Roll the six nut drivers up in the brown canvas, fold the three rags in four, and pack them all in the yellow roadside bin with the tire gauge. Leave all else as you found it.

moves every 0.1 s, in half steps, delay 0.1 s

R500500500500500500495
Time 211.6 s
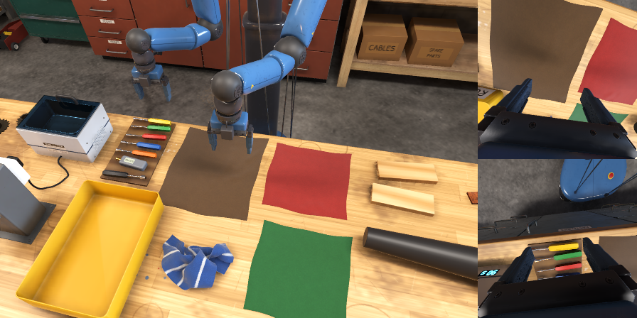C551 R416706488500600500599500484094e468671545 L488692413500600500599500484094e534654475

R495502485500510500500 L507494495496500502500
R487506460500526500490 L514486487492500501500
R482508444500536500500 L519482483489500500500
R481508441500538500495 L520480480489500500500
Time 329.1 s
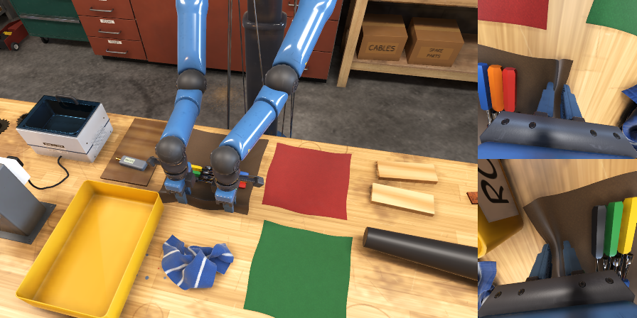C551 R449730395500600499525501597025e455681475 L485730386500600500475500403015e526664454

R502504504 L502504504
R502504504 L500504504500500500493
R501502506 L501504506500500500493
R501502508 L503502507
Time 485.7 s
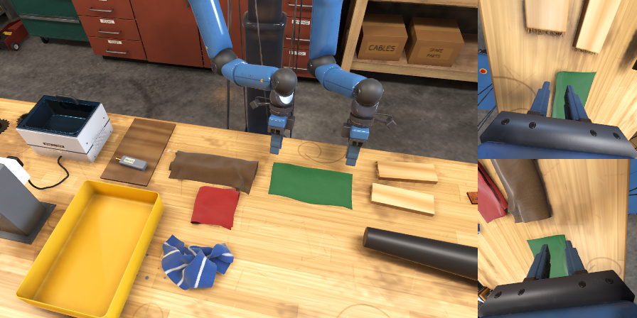C551 R519714428491594466536535587031e478685509 L581717417492594467479466408030e568691508

R422474477495530489500 L474500490503466512500
R425476478496530491500 L474500490503464512510
R425476478496530491500 L474500490503464512500
R425474478495530489504 L475500489504464514504
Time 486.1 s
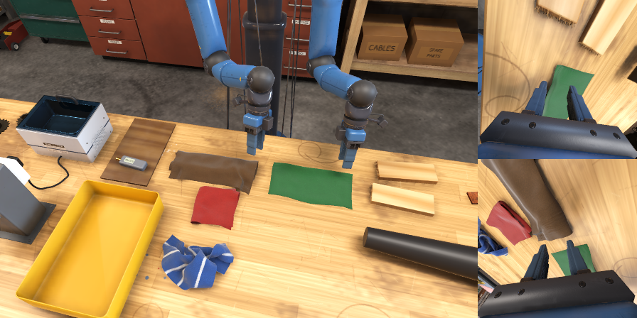C551 R502708423491593465557534575037e472686509 L575717415492594467506468406040e567690507

R425474478495530489500 L474500490504466514500
R424476477496530491500 L474500492503466512504
R427484462493532490500 L474500492501466513500
R428492451493532488500 L474500490501464513503
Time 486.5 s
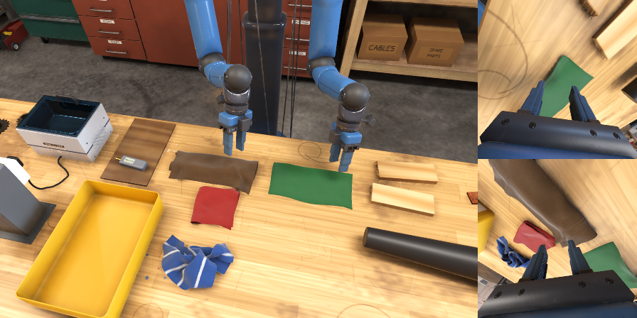C551 R485703418491593463575531558041e468686506 L569717413492594467534472410048e567690506

R430494445492532486500 L474500490503464512500
R430494445492532486504 L475500489504466514504
R428494444490532487500 L475500489504466514500
R428494444490532487505 L474498490503466512504
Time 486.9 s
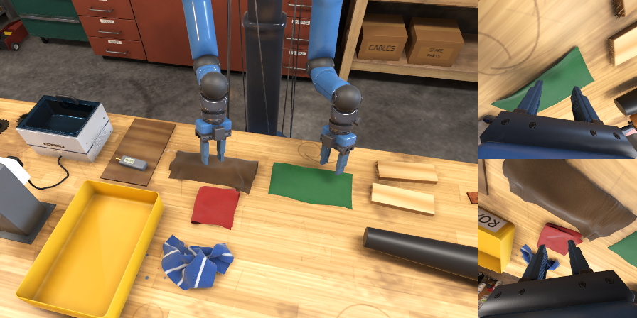C551 R469702406491591460590525536041e464684500 L564717410491594467559478422055e566690504

R428494444492532486500 L474498492503466512500
R428494446492532486500 L474500492503466512503
R430494445490532487500 L474500492501464513500
R429494444490532487503 L475500489502464514504
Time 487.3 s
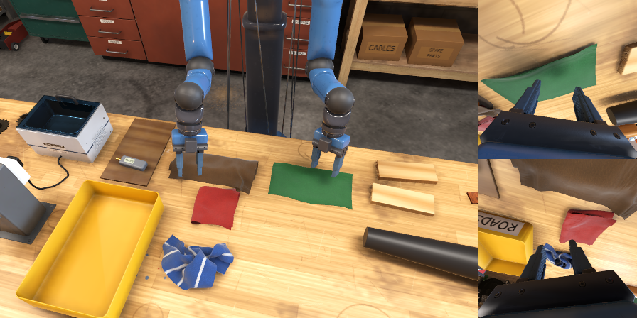C551 R453701394490589456598516511046e458680492 L558717408492594467579486440062e565690502

R430494445492532486500 L475500489504466514500
R428494446492532486500 L474498490503466512504
R428494446490532487500 L474500492503466512500
R434494448491530489500 L476506491503468512500
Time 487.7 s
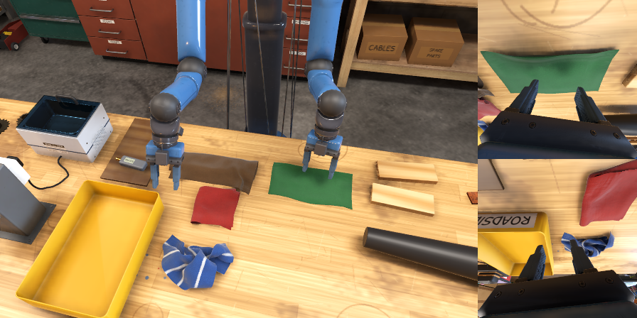C551 R437700382488588453599505486049e452674483 L552717406492594467593496464070e564689500

R459496470495518493500 L483530486501480508500
R487496490 L492554482
R503498501 L499546487
L501524497
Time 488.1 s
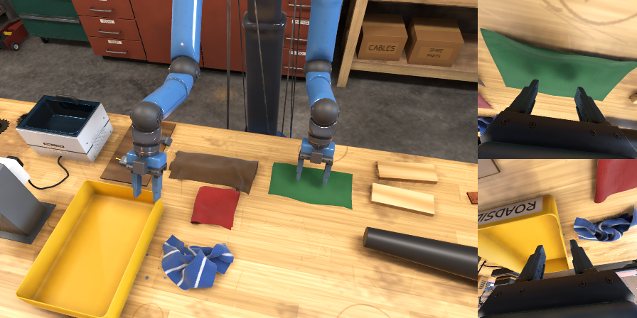C551 R430699376487587452597500475049e450672480 L549725403491594468597500475070e563689499

R501500502500500500500 L501512502
L498512501
L500512500
L500512500
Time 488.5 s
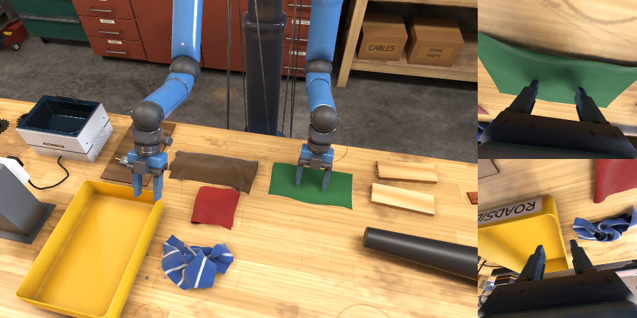C551 R430699377487587452597501475049e450672480 L549728403491594467597500475070e563689500

hold
hold
hold
hold
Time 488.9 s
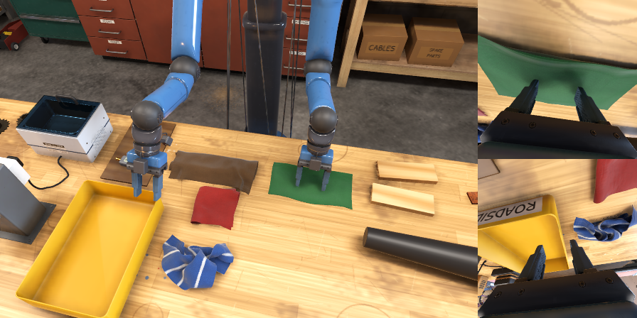C551 R430699377487587452597501475049e450672480 L549729402491594467597500475070e563689500

hold
L500504500500500500493
hold
hold
L500504500500500500504
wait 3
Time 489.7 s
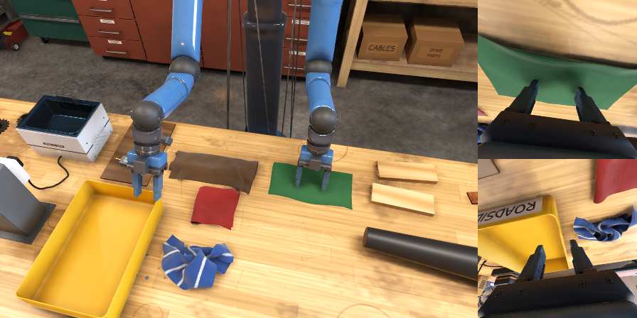C551 R430699377487587452597501475049e450672480 L549729402491594467597500475064e563689500

hold
L501504502500500500494
hold
hold
hold
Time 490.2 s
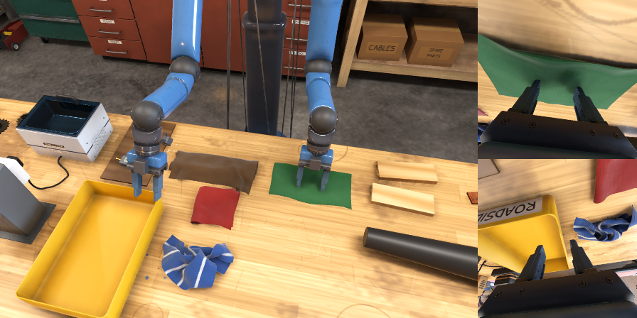C551 R430699377487587452597501475049e450672480 L549729402491594466597500475064e563689500

hold
hold
L501504502502500499496
hold
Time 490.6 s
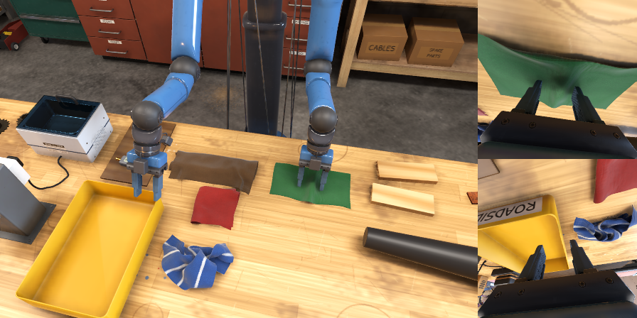C551 R430699377487587452597501475049e450672480 L549729402491594466597500475055e563689500

hold
L500504500501500502494
hold
hold
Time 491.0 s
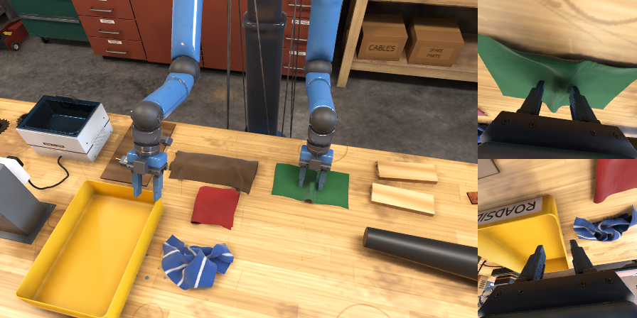C551 R430699377487587452597501475049e450672480 L549729402491594467597501475049e564689500

L500504500502500499496
hold
L501504502500500500500
L501504502500500500494
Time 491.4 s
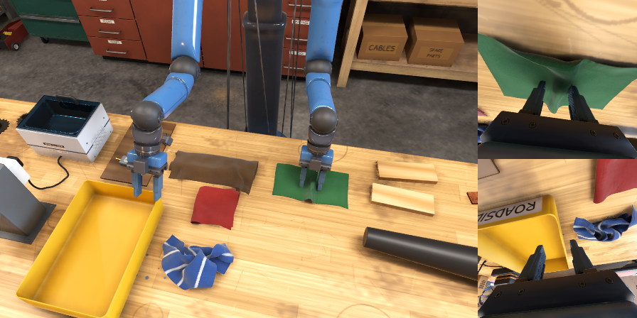C551 R430699377487587452597501475049e450672480 L549729402491594467597500475045e563689500

hold
L500504500500500500495
hold
hold
